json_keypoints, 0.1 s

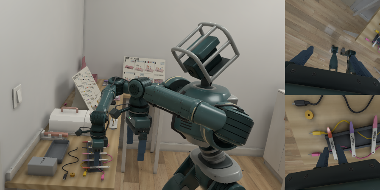R 470 -100 47, 1 0 -100, -12 -99 0, 24. L 410 239 278, 0 0 -100, 0 -100 0, 110. Base. Camera 700 1053 712, -33 -90 -28, -94 32 9
{"right": {"points": [468.5, -100.3, 167.0, 472.3, -78.3, 47.0, 467.1, -121.9, 46.9]}, "left": {"points": [410.2, 238.6, 397.9, 410.3, 173.6, 277.9, 410.1, 303.6, 278.0]}, "base": [0.0, 0.0, 0.000]}

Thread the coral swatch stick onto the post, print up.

{"right": {"points": [468.2, -101.2, 150.0, 471.9, -79.2, 30.0, 466.7, -122.8, 29.9]}, "left": {"points": [410.4, 238.6, 397.8, 410.5, 173.6, 277.8, 410.3, 303.6, 277.8]}, "base": [-0.1, 0.0, 0.000]}
